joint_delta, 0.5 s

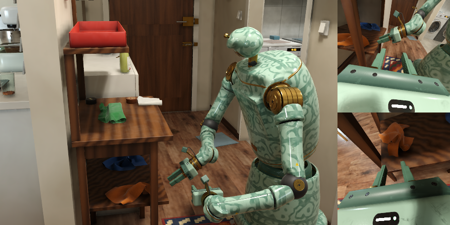R joints 48 12 -76 95 -3 -91 110, 561 -1 515, 83 2 -56, 1 -100 -2, 38. L joints 25 33 -5 86 147 -105 -63, 486 212 591, 0 -98 -17, -100 0 0, 44. Torso joints 70. Base. Camera 848 1419 1324, -18 -93 -31, -98 19 0

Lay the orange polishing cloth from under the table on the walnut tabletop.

R511496497470491526503503 L500500500499500500500500 B500500500
